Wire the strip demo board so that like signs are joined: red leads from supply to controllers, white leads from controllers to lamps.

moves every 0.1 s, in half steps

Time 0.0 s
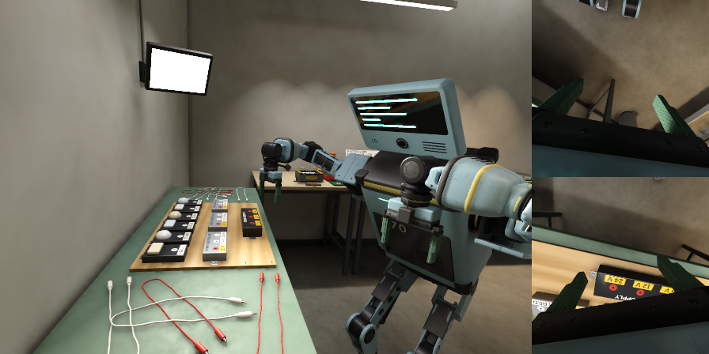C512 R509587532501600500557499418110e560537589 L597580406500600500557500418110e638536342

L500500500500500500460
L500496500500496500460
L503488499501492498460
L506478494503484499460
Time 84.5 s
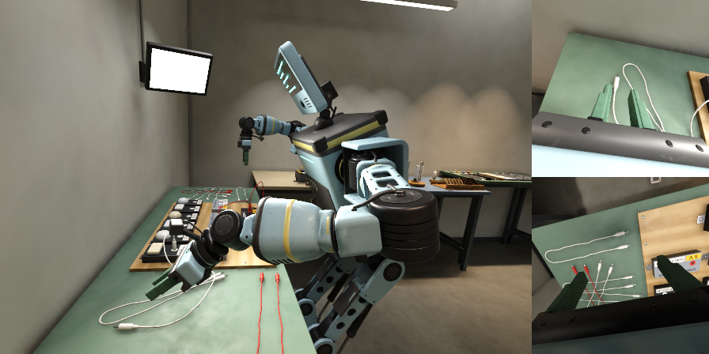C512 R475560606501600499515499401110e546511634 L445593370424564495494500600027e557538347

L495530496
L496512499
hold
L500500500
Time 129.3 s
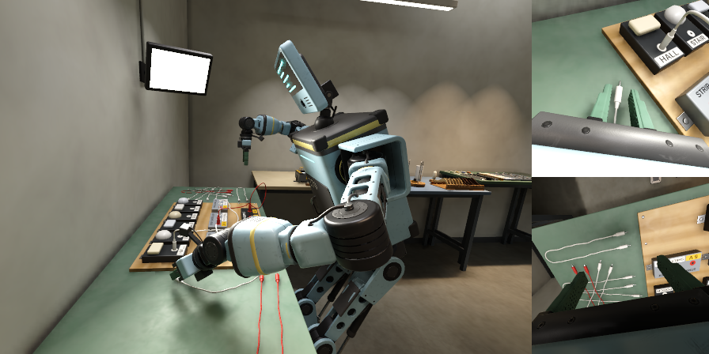C512 R474560606501600499515499401110e546511634 L444609413437564544557500582028e542546354

L495526503
L498516499
L500506500
L500504500
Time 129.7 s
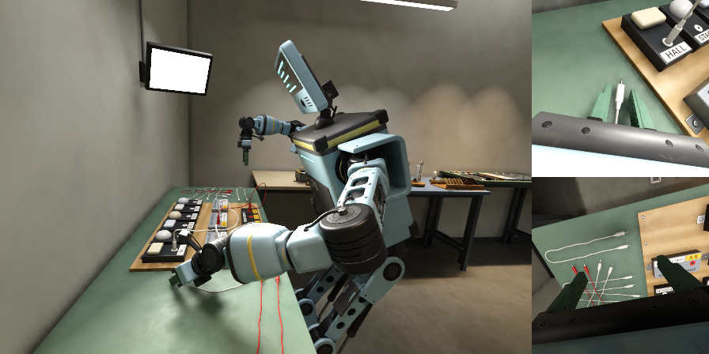C512 R475560606500600499515499401110e546511634 L444613413437564544557500582028e540547354

hold
hold
L500504500501500498473
hold
L499504502500500500500
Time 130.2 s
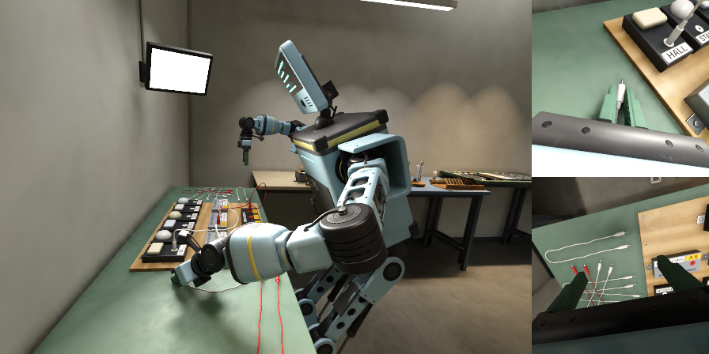C512 R475560606501600499515499401110e546511634 L443613412437564544557500582011e540547354

L501504503
hold
hold
L501492503
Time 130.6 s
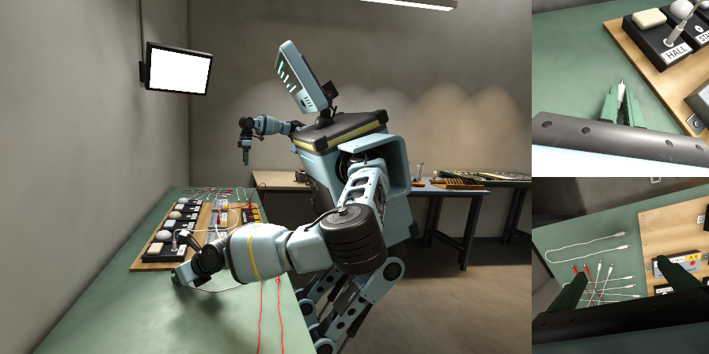C512 R475560606501600499515499401110e546511634 L443613413436564544556500583011e540548354

L501476503
L499448502e504472493
L499424502499502497500
L500396506494512492500
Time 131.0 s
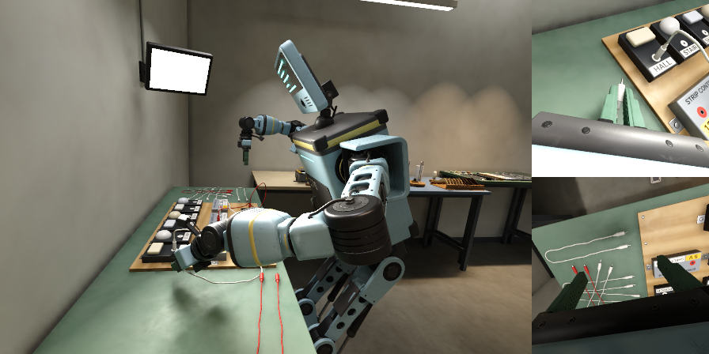C512 R475560606500600499515499401110e546511634 L443602413437564544557500582011e541543353

L501378515490524486500
L502372526483536482500
L504382535478542478500
L502402539476546478500
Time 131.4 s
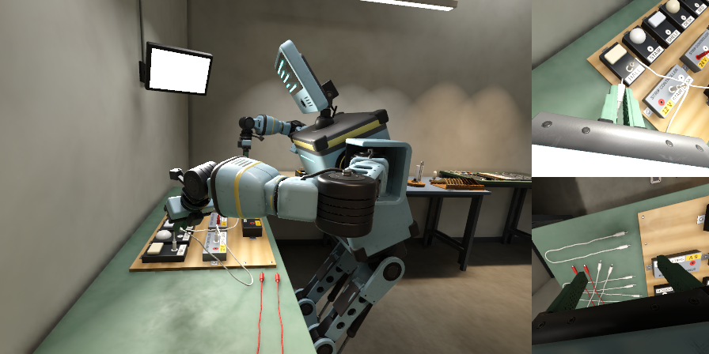C512 R475560606501600500515499401110e546511634 L444577418457577548574500567011e535532355

L500422540473548479500e422450548
L500438540470548482500e420444559
L498452539468548483500
L495462541468548488500
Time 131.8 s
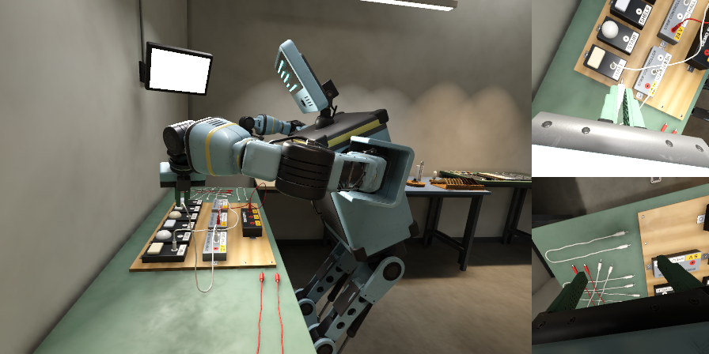C512 R475560606500600500515499401110e546511634 L443561427487592538595500532011e519521367

L495476541466548489500
L494478540464546495500
L493482542465546497500
L491488541466546500500
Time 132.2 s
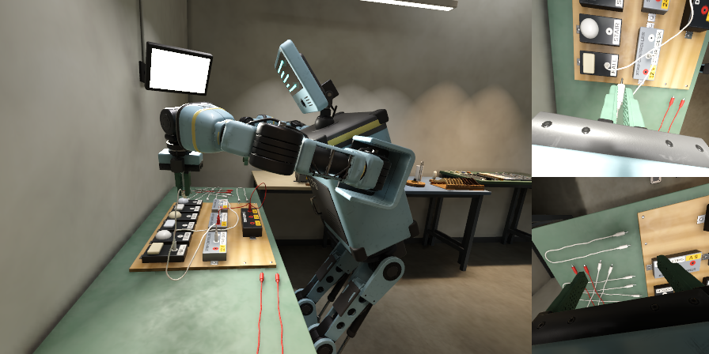C512 R475560606501600500515499401110e546511634 L442557436501599515600499498011e506514383

L489496541465546504500
L487500540466546508500
L485502541467546511500
L483506541467546512500
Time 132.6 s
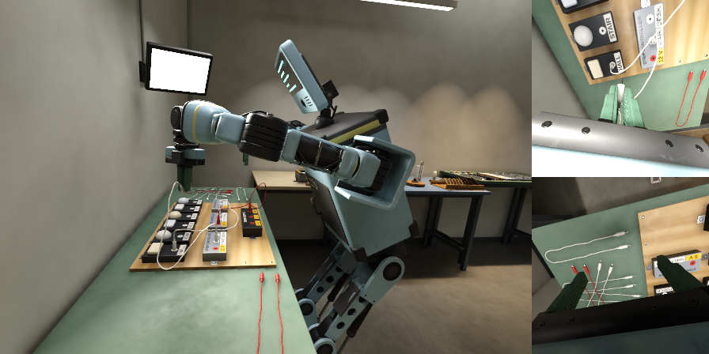C512 R475560606501600500515499401110e546511634 L439557445496599490593500464011e500509398

L482510543468548515500
L482518543471548518500
L480524544472546521500
L480532542474546523500e495492530
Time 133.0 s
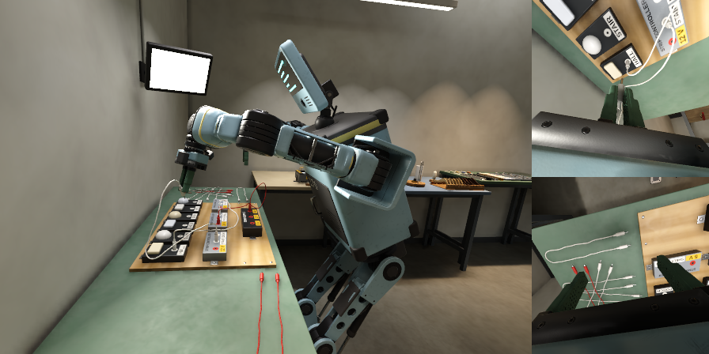C512 R475560606501600500515499401110e546511634 L435561454477593473575500434011e497508408

L480540542476548524500e495498523
L480552542479546527500
L483568541483544528500
L485584533486538525500
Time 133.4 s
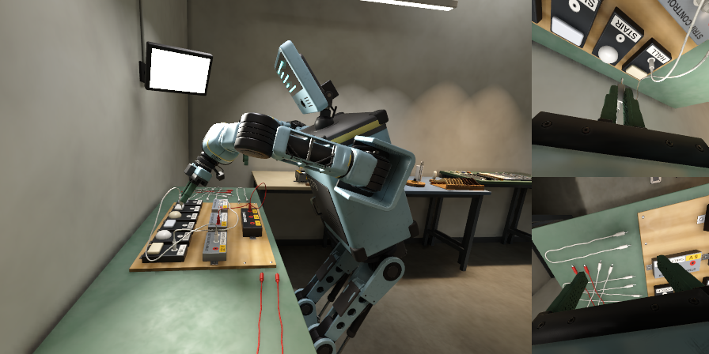C512 R475560606501600499515499401110e546511634 L431573463450582472548500412011e495509412

L488596525489530520500
L493590517496518511500
L497572510
L501550503
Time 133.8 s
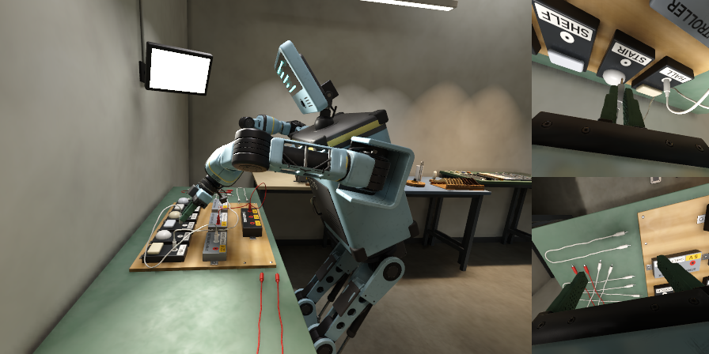C512 R475560606501600499515499401110e546511634 L430591466441577476538500408011e493519414

L502530501
L500512500
hold
hold
hold
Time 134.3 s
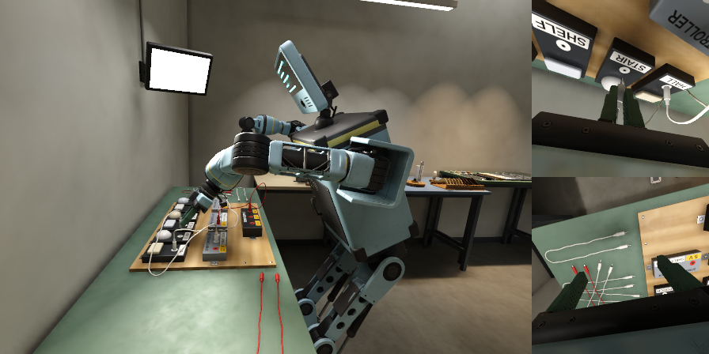C512 R475560606501600499515499401110e546511634 L430594466441577476538500408011e492521415

L497504497
L496508494
L496512494
L497512495
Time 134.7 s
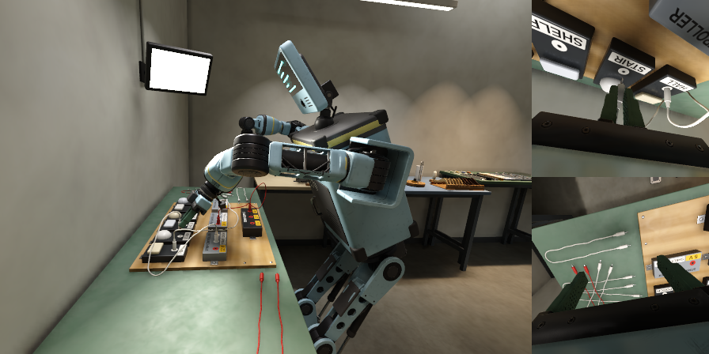C512 R475560606501600499515499401110e546511634 L429596465441577476538500408011e492522415

L499512497
L498512499
L500514500
L500514500
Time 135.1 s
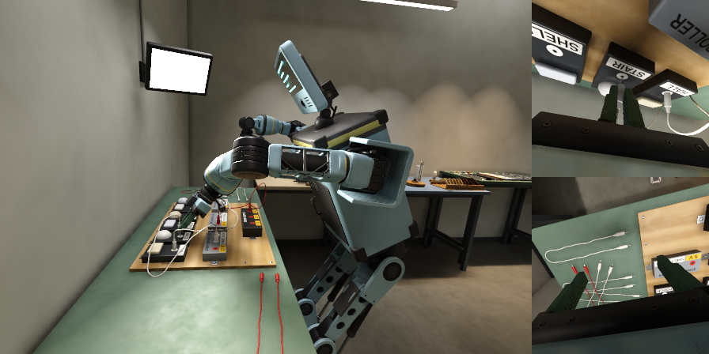C512 R475560606501600499515499401110e546511634 L429598465441577475539500408011e492524415

L500512500
L500512500
hold
L498506499
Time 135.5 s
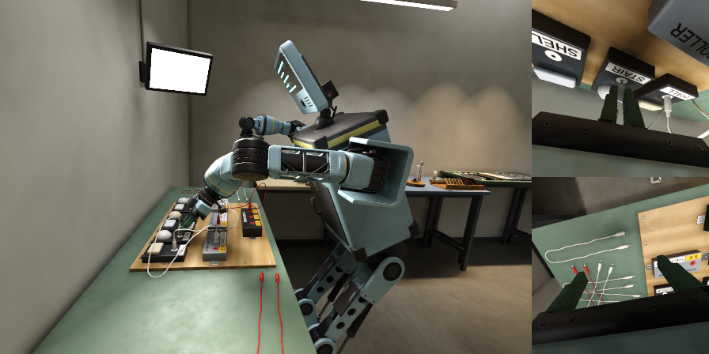C512 R475560606500600499515499401110e546511634 L429600465441577476538500408011e492525415

hold
hold
L498508499
L498514499
L499518497
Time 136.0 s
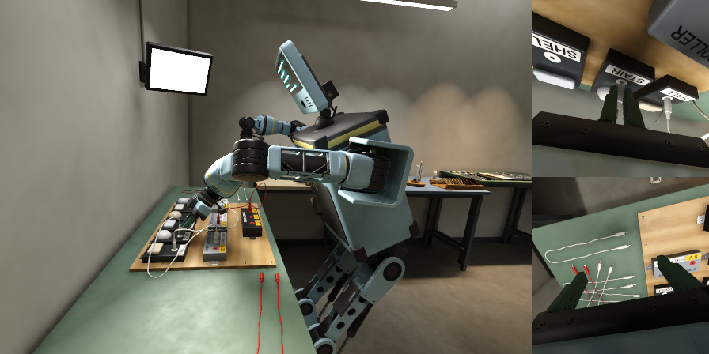C512 R475560606500600499515499401110e546511634 L429601465441577475539500408011e492526416

L499522497
L497526497
L496526499
L497524497
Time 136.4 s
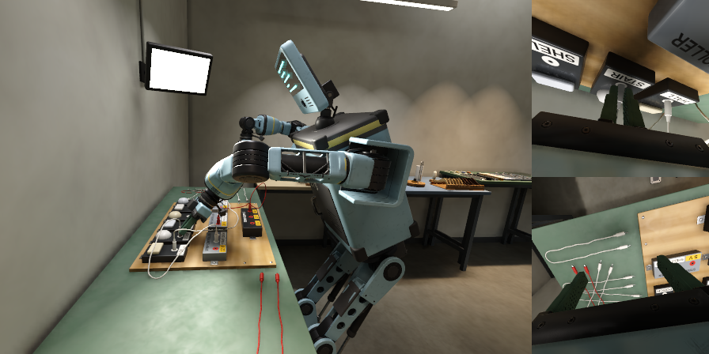C512 R475560606500600499515499401110e546511634 L429602465440576475539500408011e492527416

hold
hold
L499518497
L499510497
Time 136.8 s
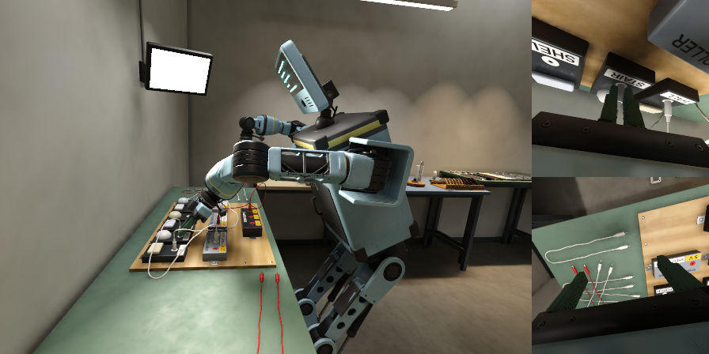C512 R475560606500600499515499401110e546511634 L429602465440576475539500408011e492527416

L499504497
L499498497
L499496497
hold
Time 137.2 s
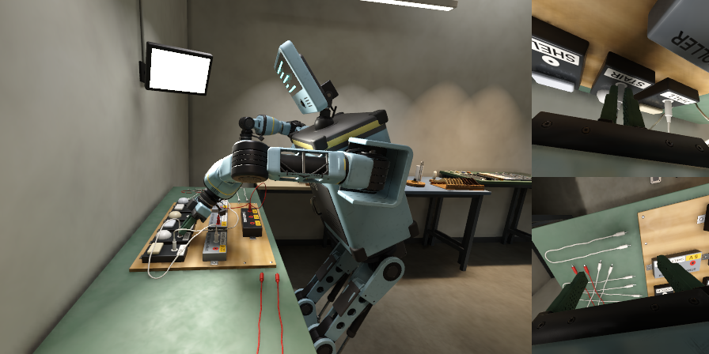C512 R474560606501600499515499401110e546511634 L429602465441577476538500408011e492527415

hold
L500500500
hold
L500500500500500500500
hold
L500500500500500500517
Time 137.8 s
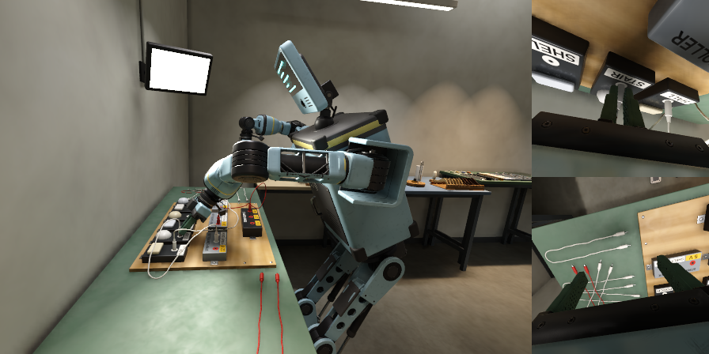C512 R475560606500600499515499401110e546511634 L429602465442577476538500408011e492527415

hold
hold
hold
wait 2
L506490502
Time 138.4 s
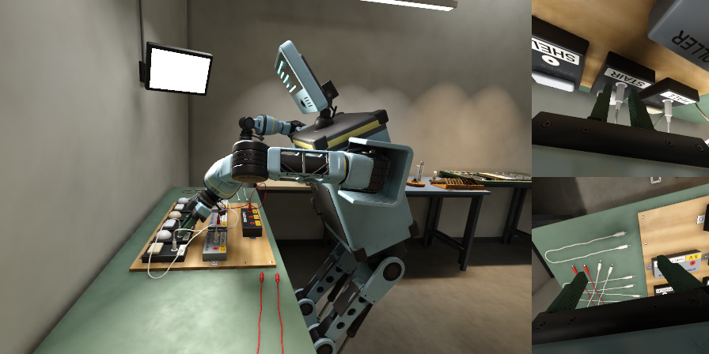C512 R475560606501600499515499401110e546511634 L429602465441577476538500408028e492527416

L514474502
L525454506497500501500
L540438506
L562420497501498498500
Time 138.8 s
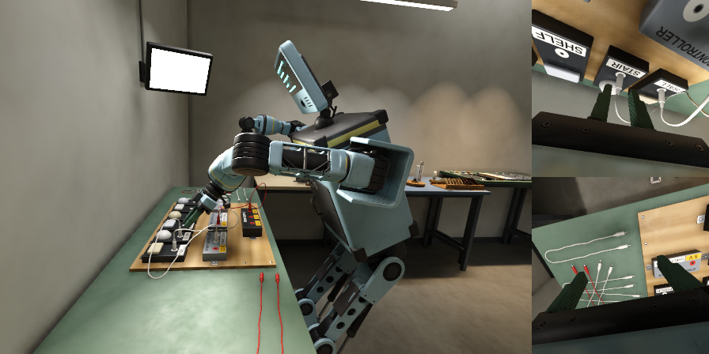C512 R475560606501600499515499401110e546511634 L433595466441577475538500408028e493520414

L582408480504496495500
L594418456508484482500
L598438437515472467500
L595458425521468461500
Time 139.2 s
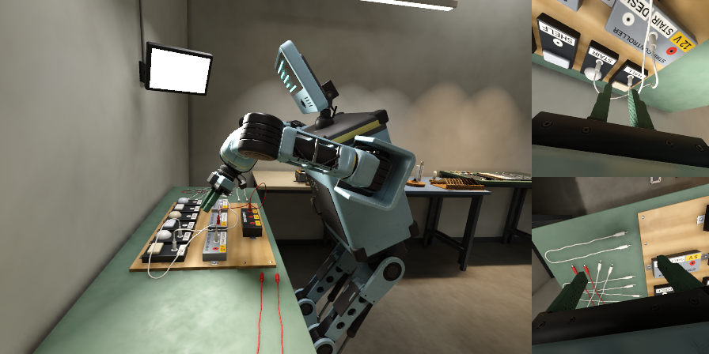C512 R475560606500600499515499401110e546511634 L451577460450583475545500411028e499509400

L588472421525466460500
L582482419529464461500e556504403
L577488422531464462500e566512399
L572494424532464464500e574522400
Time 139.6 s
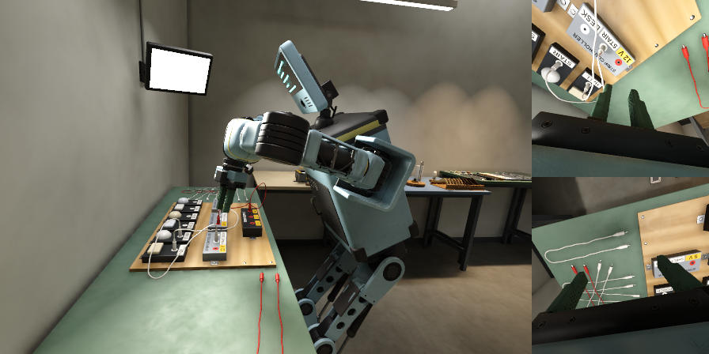C512 R475560606500600499515499401110e546511634 L471571441484598486569501427028e511509379

L568496425536464467500e584532403
L565498428537464470500e592534410
L562504432538466472500
L559504435540466475500
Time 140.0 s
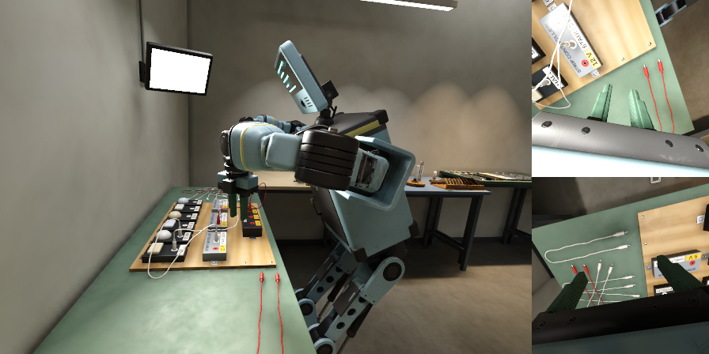C512 R475560606500600499515499401110e546511634 L485571426507599513585501448028e530516359

L556508438543464478500
L550514442544466480500
L547522446543466482500
L543530451544466487500
